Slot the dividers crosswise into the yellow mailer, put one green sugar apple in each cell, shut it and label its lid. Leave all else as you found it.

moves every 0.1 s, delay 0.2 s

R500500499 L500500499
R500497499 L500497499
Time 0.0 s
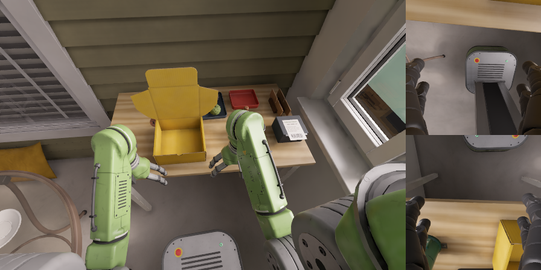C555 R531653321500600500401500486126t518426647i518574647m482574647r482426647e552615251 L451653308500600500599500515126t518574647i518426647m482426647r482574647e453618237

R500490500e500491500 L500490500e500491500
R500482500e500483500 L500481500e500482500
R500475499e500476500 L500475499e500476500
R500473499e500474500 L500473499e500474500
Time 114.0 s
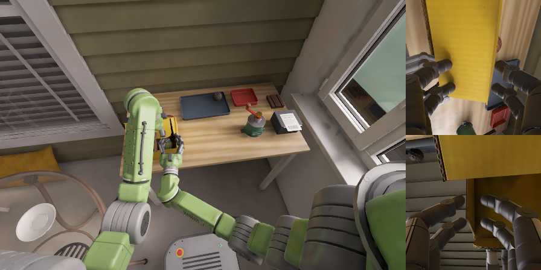C555 R470668360494502600400494494018t518483647i518517647m482517646r482483647e540646260 L458647367494590542487457589056t518536647i518464647m482466646r482536646e456625272

R539497506485501487500t500505500i500495500m500496500
R532498506486496488500t500505500i500495500m500496500
R524499505487491489500t500505500i500494500m500495500
R515501504489487491500t500505500i500494500m500495500
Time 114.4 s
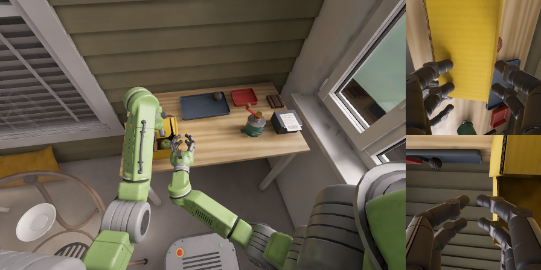C555 R485668362497523597401510494005t518490647i518511647m482512646r482483647e550645255 L458647367494590542487457589055t518536647i518465646m482464646r482536646e456625272

R508502504491485493500t500504500m500495500 Li500501501m500500501
R504502504491483494500m500495500
R503502504491482494500t500504498i500493497m500496498r500506498 Li500500501
R503502503492482494500t500505498i500492497m500496498r500508498
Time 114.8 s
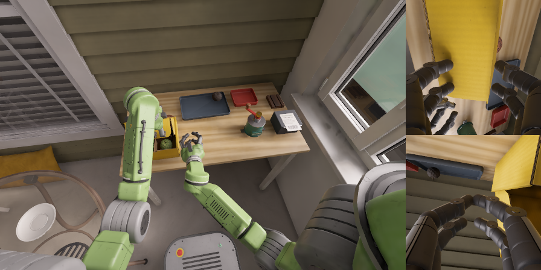C555 R491669364483539591405519474000t518494647i518507648m482507647r482483647e554643251 L458647367494590542487457589055t518536647i518465646m482464647r482536646e456625272

R503502503492482494500i500492496
R502502504492482495500t500505498 Lm500499500
R501502504491482495500
R500502503491482494500i500493497 Li500499500
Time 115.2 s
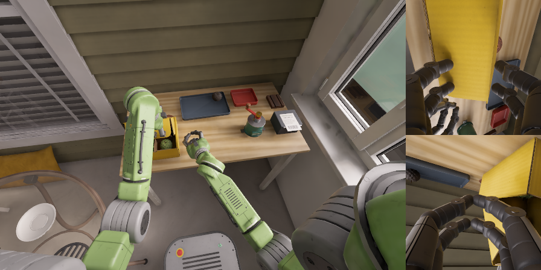C555 R492670366465551579417521449000t518494647i518506647m482503645r482489645e553641251 L458647367494590542487457589055t518536647i518465647m482464647r482536646e456625272

R499501502492482494500t500504497
R497501502492482494500
R496501501492481494500t500504498i500494497 Li500499500m500501500
R494501500493481494500
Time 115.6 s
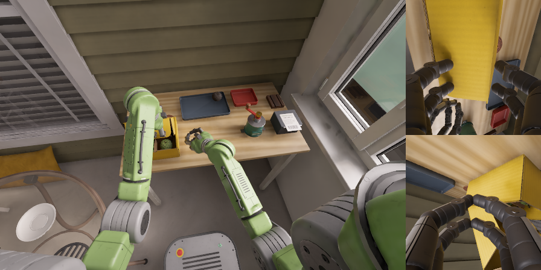C555 R491672366452563561434520428000t518494647i518506647m482503645r482489645e549639258 L458647367494590542487457589055t518536647i518465647m482464647r482536646e456625272

R494501500493482493500 Li500498500
R493501500493482493500t500504498 Lm500501499
R493500500493482493500
R493501499493482493500t500503498
